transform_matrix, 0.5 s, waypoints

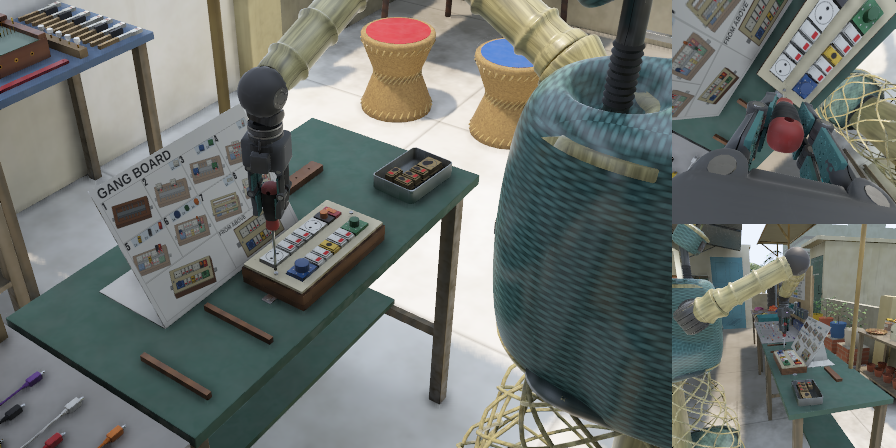R 622 75 1023, 1 0 -100, -97 -25 -1, 30. Base. Camera -111 1146 1905, 39 -71 -59, -88 -47 -2
matrix: 0.247 -0.969 0.006 0.622 -0.969 -0.247 -0.001 0.075 0.003 -0.006 -1.000 1.023; gripper: 0.030
base: 0.000 0.000 0.000

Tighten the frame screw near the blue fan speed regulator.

matrix: 0.965 -0.262 0.004 0.621 -0.262 -0.965 0.005 0.076 0.002 -0.005 -1.000 1.023; gripper: 0.000
